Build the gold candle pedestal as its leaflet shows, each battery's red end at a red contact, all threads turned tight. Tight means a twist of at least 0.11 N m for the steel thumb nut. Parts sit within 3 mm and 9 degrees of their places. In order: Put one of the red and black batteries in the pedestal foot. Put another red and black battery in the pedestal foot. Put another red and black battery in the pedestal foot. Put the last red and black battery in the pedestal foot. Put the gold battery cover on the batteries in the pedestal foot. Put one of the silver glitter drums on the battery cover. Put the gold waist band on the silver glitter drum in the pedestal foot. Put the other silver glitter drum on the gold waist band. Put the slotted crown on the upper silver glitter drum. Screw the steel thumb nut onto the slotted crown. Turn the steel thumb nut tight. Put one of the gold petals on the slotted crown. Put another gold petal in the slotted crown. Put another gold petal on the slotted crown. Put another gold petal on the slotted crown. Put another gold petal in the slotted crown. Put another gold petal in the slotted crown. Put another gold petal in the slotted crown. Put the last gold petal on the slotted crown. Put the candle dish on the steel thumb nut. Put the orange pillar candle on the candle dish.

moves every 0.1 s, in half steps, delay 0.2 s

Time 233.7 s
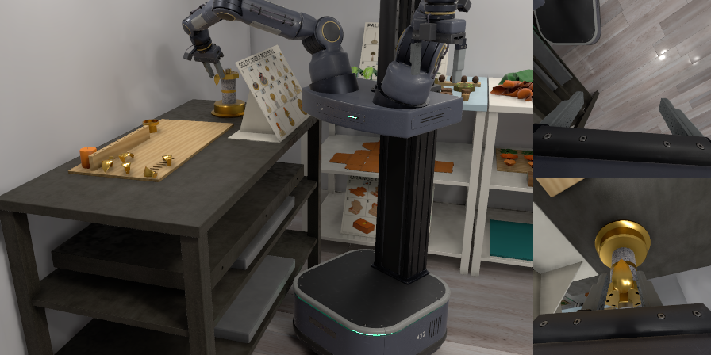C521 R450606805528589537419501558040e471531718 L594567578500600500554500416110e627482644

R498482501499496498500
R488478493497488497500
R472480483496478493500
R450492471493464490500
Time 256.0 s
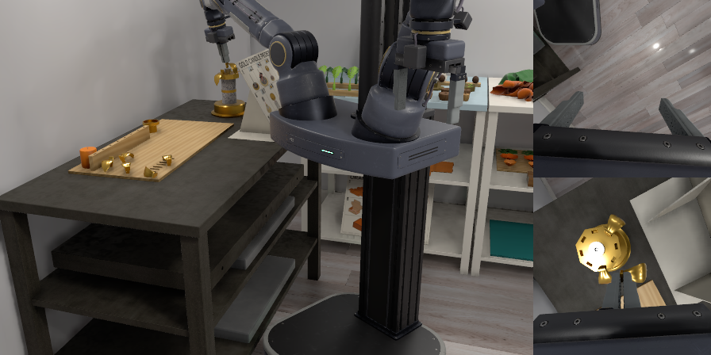C521 R461592805517598514575496434004e470527721 L568567496500600500554500416110e600482562

R510510512
hold
hold
hold
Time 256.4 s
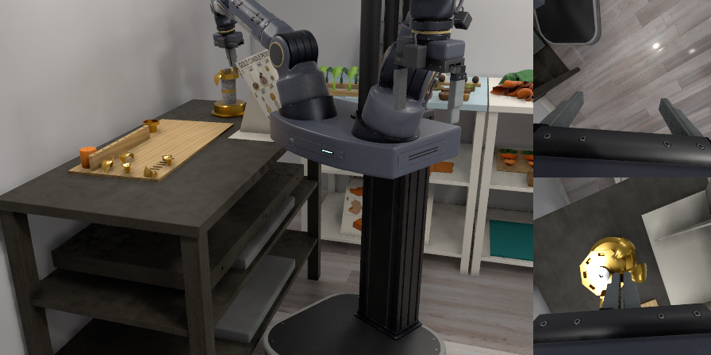C521 R466597813513598518581500441004e474531726 L568567496500600500554500416110e600482562

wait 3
R499498498
hold
R501498498
hold
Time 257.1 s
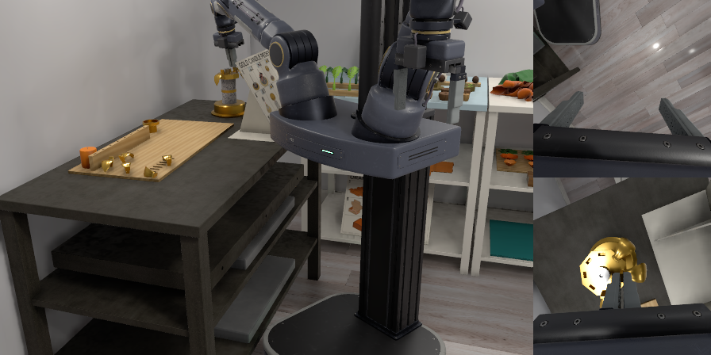C521 R466597813513598518581500441004e474531726 L568567496500600500554500416110e600482562

hold
R501500498
R501502498
R502504499
R502508499
R502510499
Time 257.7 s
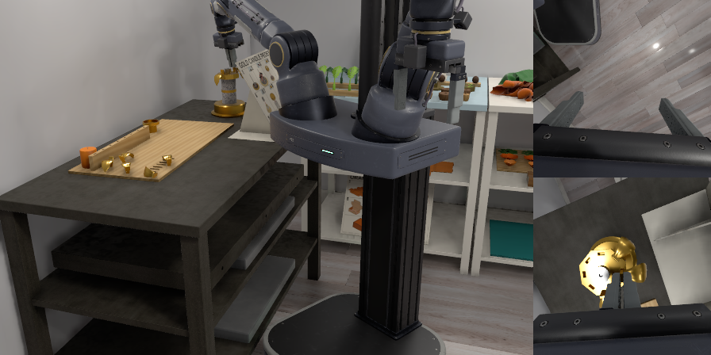C521 R466598812513598518581500441004e474530726 L568567496500600500554500416110e600482562

R501510498
R501510498
R501510498
R501510498
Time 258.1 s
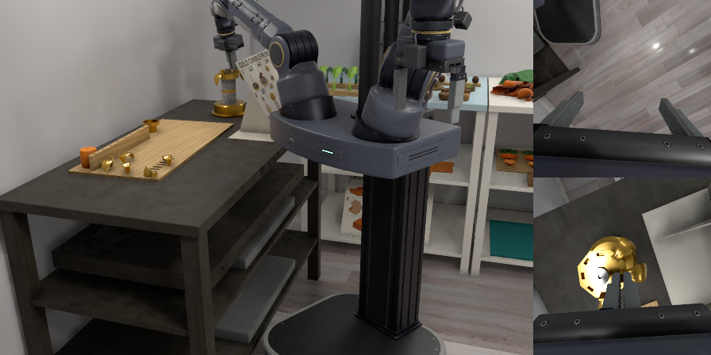C521 R466600812513598518581500441004e473531726 L568567496500600500554500416110e600482562

R501508498
hold
hold
R502502499500500500510
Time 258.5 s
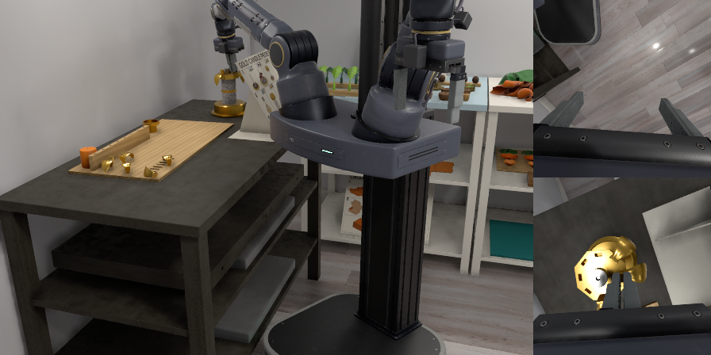C521 R466602812513597518581500441004e473532726 L568567496500600500554500416110e600482562

R502502499500500500509
hold
hold
hold
hold
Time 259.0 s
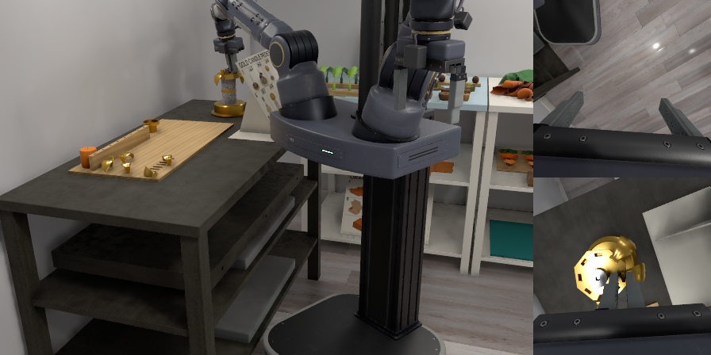C521 R466602812513597518581500441014e473532726 L568567496500600500554500416110e600482562

R501494498
R501486498
R498478494
R492474481501504502500e488480481
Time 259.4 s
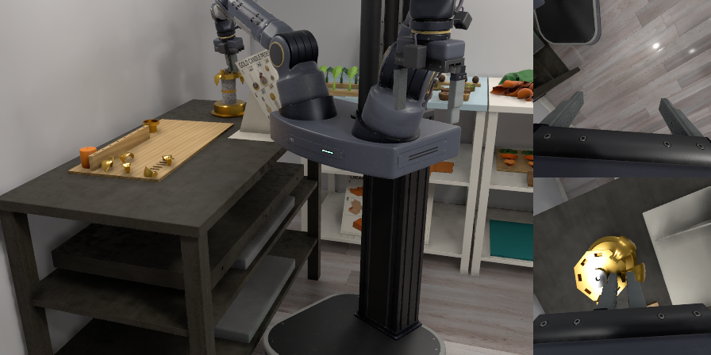C521 R466602812513597518581500441013e473532726 L568567496500600500554500416110e600482562

R483476463502510501500
R469484438505514503500
R459494416507518502500
R449508398509524503500
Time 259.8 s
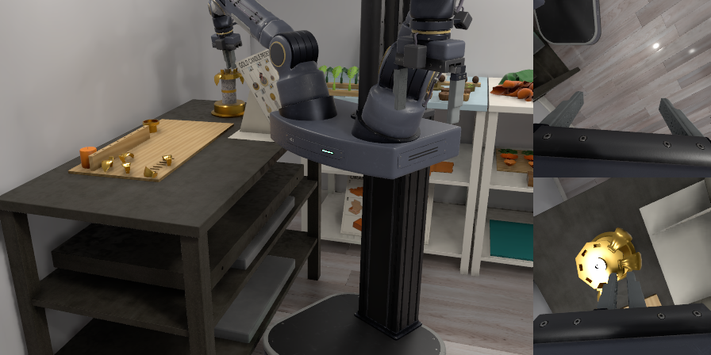C521 R462598805513597519577502437013e469525719 L568566496500600500554500416110e600482562

R444518389509526503500
R443522383508526506500e463458409
R443520385508528506503e467466410
R444520387510528505500
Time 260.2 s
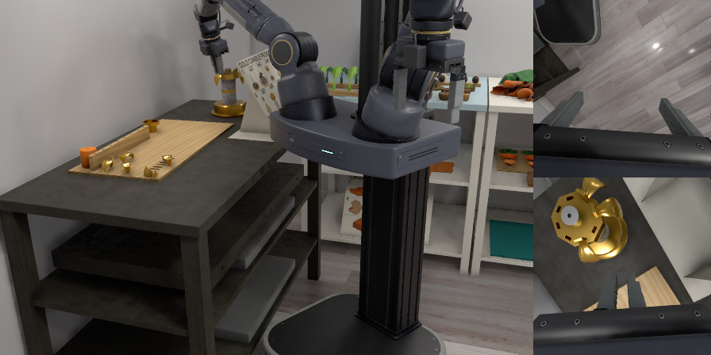C521 R452600786514596523567508426013e463515705 L568567496500600500554500416110e600482562

R443522385509526503500
R443524383508526506500
R443524383508526506500
R444522387508526506500e473506410
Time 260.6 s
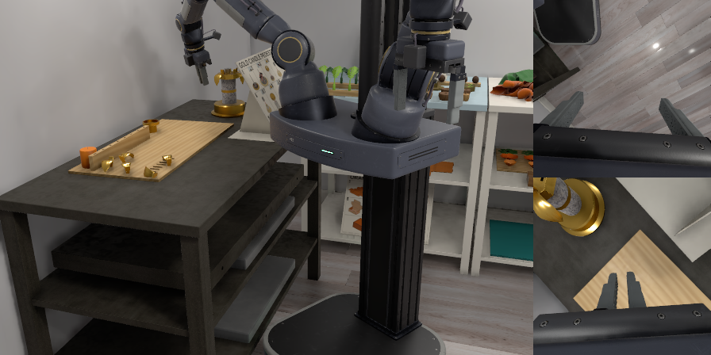C521 R439605760514595527549517414016e456508682 L567567496500600500554500416110e600482562

R441522386511528507500
R444522387511528507500
R444522389509526508500
R444522387509526508500
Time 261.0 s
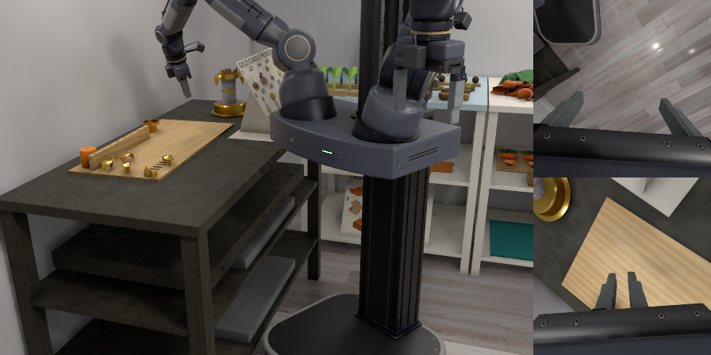C521 R428609739515594531533525409016e452509668 L567567496500600500554500416110e600482562

R444522387509526508500e484538405
R444522389509526508500
R442522388509526508500
R444522389509524510500
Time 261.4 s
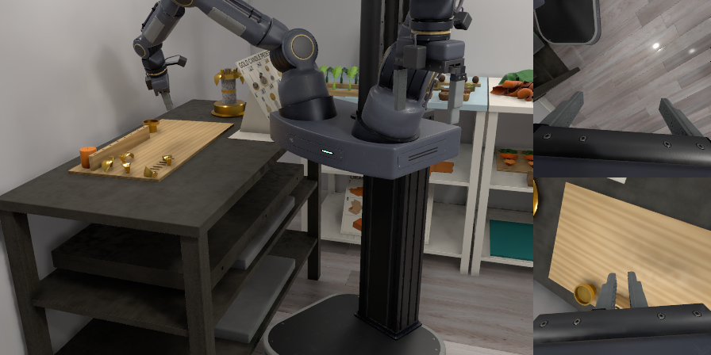C521 R416614715516593534514532406016e449515648 L567567496500600500554500416110e600482562

R444522387509524510500
R444522387509526510500e501560427
R442524388511526509500
R442526388511526509500
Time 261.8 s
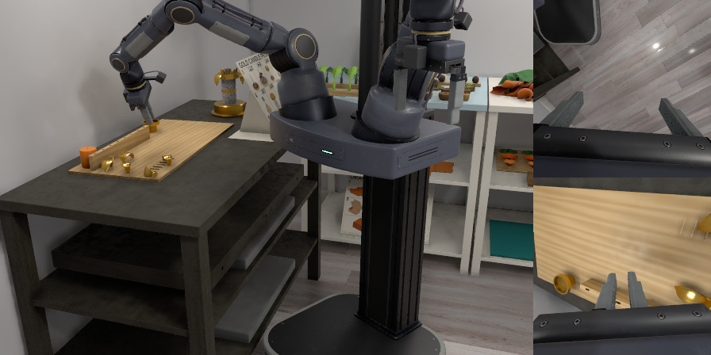C521 R404619692517591538495539408016e448524631 L568567496500600500554500416110e600482562

R446526395509524510500
R452530408507522510500
R461530426507518508500
R474526447504512507500
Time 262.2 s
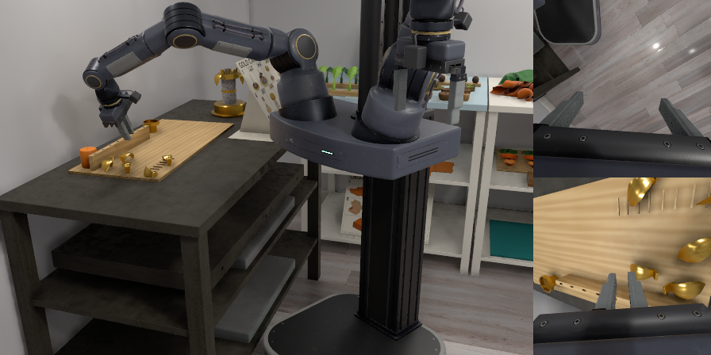C521 R392624669518589542476545414016e448538619 L568567496500600500554500416110e600482562

R485516469502508506500
R494508485
hold
hold
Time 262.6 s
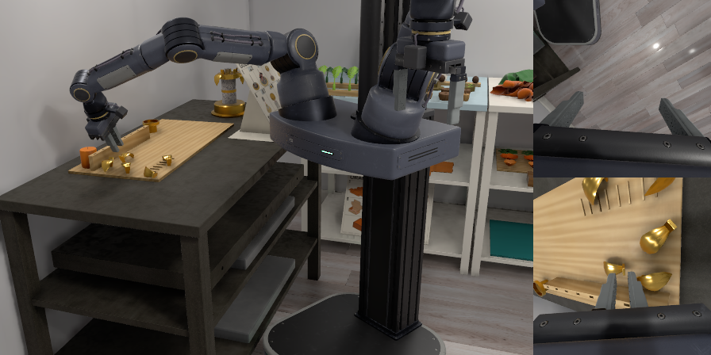C521 R387629659517589543466547418016e447547617 L568567496500600500554500416110e600482563

hold
hold
R501498504
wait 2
R501500504
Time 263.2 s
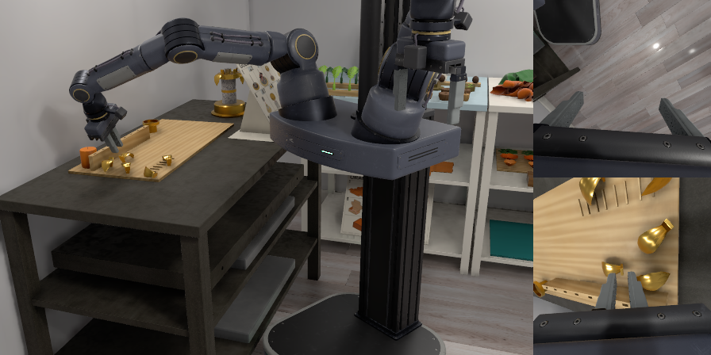C521 R387629659517589543467546418016e447547617 L568567496500600500554500416110e600482563

hold
hold
R504506505
R507516508500498500500
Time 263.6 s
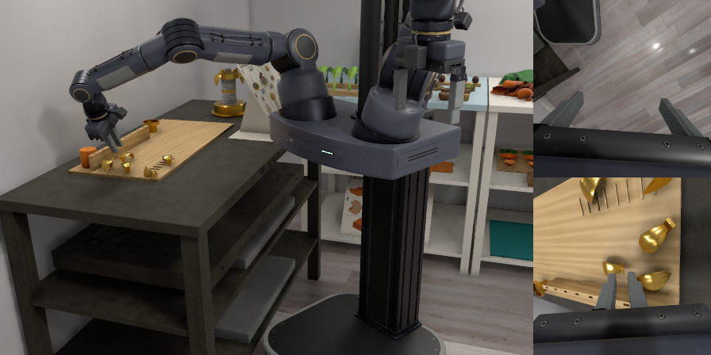C521 R387630659517589543467546418016e447547617 L568567496500600500554500416110e600482563

R508530514e499520496
R508536519500496500500
R508534519
R506524513
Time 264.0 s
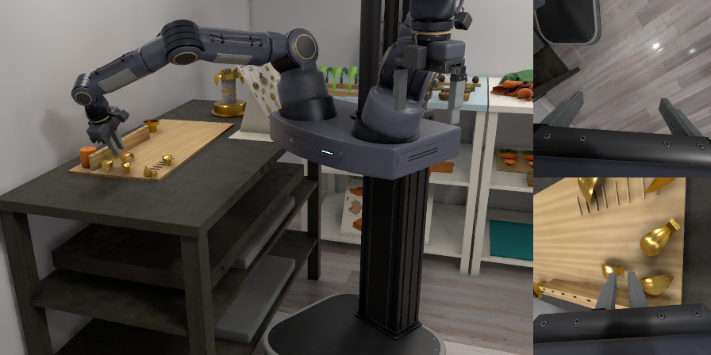C521 R388634661517589543468546418016e446550617 L568567496500600500554500416110e600482562

R504510507
R503502503
hold
R502498499501500502484
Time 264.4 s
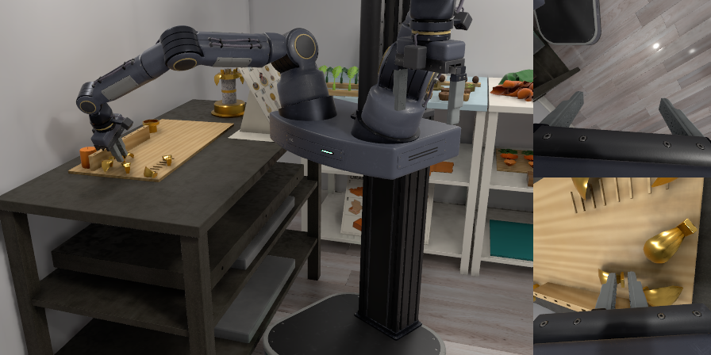C521 R388638664517589543469546417016e446551618 L568567496500600500554500416110e600482562

hold
R501498502500500500500
hold
hold
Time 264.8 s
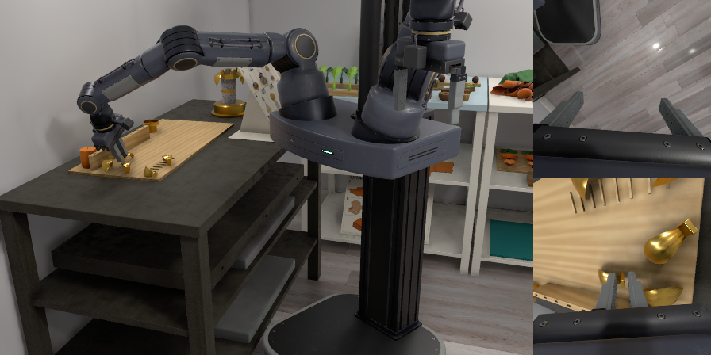C521 R388638663516589544468546417016e446551617 L568567496500600500554500416110e600482562

hold
hold
hold
R502488501
R502474501
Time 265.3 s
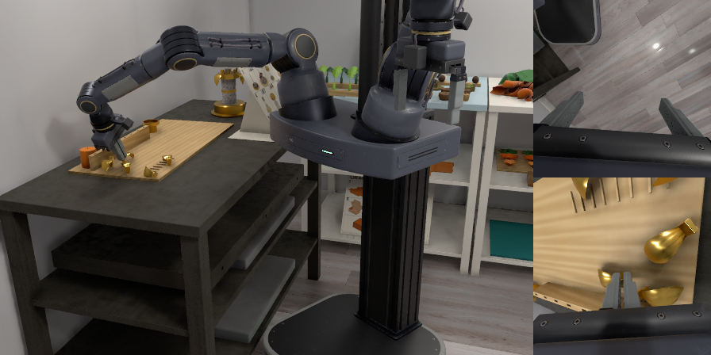C521 R388638664516589544468546417004e446551617 L568567496500600500554500416110e600482562

R502450499
R502434499
R501426502
R501428502e510464499
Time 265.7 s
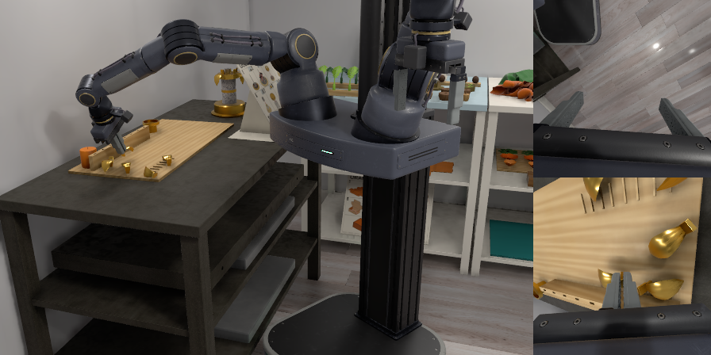C521 R388631663516589543468546417004e447548617 L568567496500600500554500416110e600482562

R501444502e510476497
R502462501
R502482501
hold
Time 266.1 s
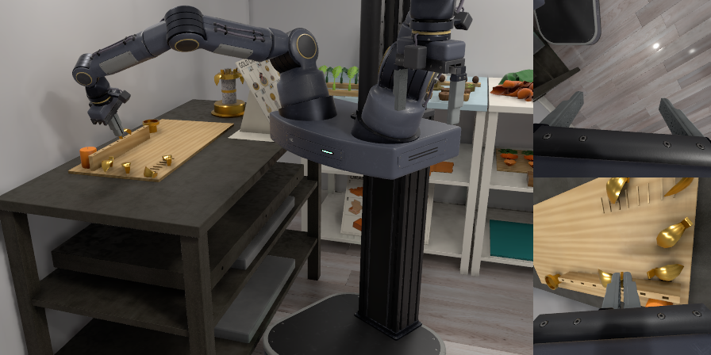C521 R388618663516589543468546417004e449540617 L568567496500600500554500416110e600482562

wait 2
R501498502
B499499500
B493495500
B480487499
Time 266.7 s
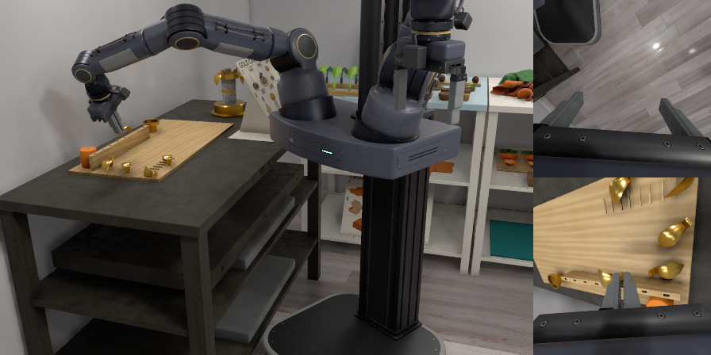C521 R388617663516589544468546417004e450538617 L568567496500600500554500416110e600482562

B467479499
B458472498
B456471498
B458472498
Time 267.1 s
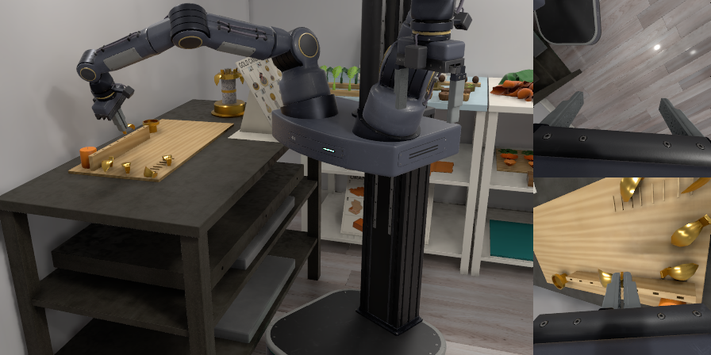C521 R392617675516588544468547417004e454538630 L571567507500600501554500416110e604482576

B466477499
B478485499
hold
hold
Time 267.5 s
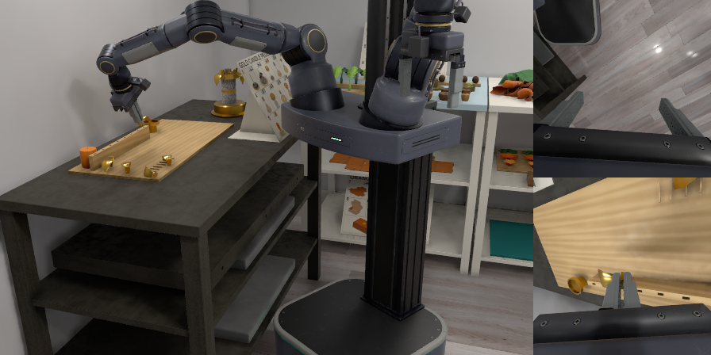C521 R398617694517589543468546417004e459539647 L576566525500600500554500416110e609482592

hold
hold
hold
hold
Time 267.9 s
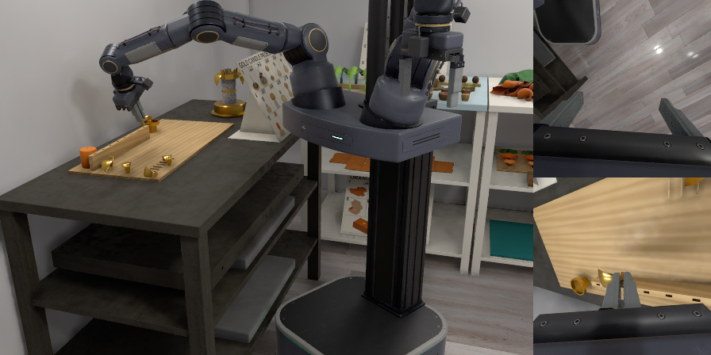C521 R398617694517588544468547418004e459539647 L576567525500600501554500416110e609482592

hold
hold
hold
hold
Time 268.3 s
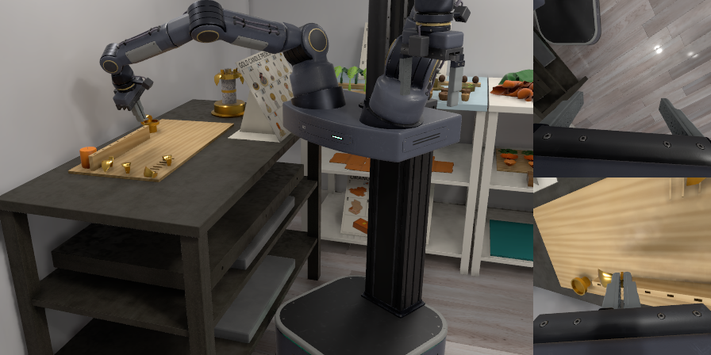C521 R399617695517589543468546418004e459538648 L576567526500600500554500416110e609482592

R505490509498496501500
R510478520498492501500
R518466538496488501500
R523458556492482502500
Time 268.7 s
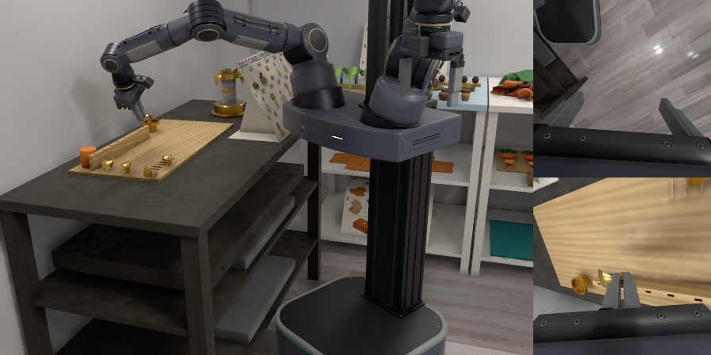C521 R399616696516589543469546417004e460538648 L576567526500600500554500416110e609482592

R531456576490476503500
R538456591490472503500
R543464602490470501500e516428554
R545472607490470501500
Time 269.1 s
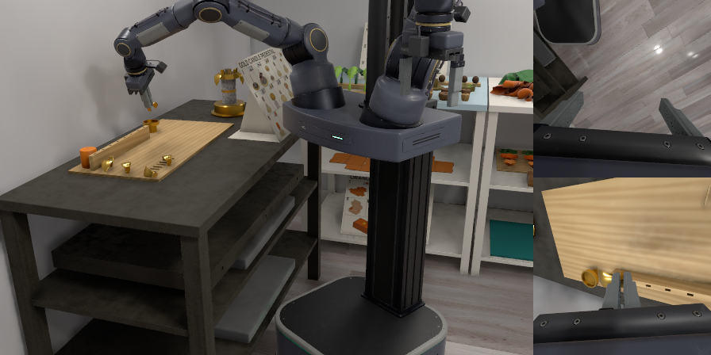C521 R405607711507592539483540410004e464521654 L576567526500600500554500416110e609482592

R546478611490470501500
R546478611490470501500
R548478609489470499500
R548478609489470499500e519454603
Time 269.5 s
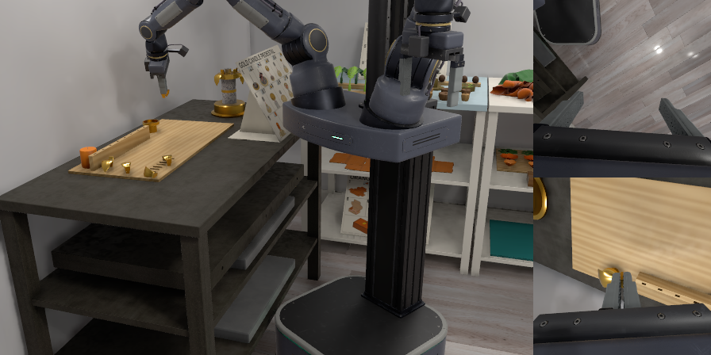C521 R414602733498595533503533405004e467507670 L576567526500600500554500416110e609482592

R548478609489470497500e521464602
R548478609489470497500e523474602
R548478609489468497500e524482599
R548478611491468498500e522492594
